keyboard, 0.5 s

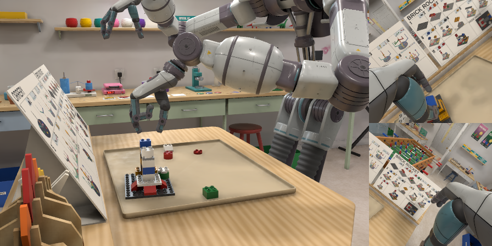R -247 -38 1478, 0 100 0, -90 0 -43, 119, tips 21 -14 152, 30 130 154, 6 130 155. L -106 238 1006, -1 100 0, 99 1 14, 23, tips 21 -28 153, 22 -88 155, 9 -55 87. Camera 390, 0 22 98, 100 1 0

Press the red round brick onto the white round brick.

L> d27 f54 w88 e18 x1 middle 0 0 3
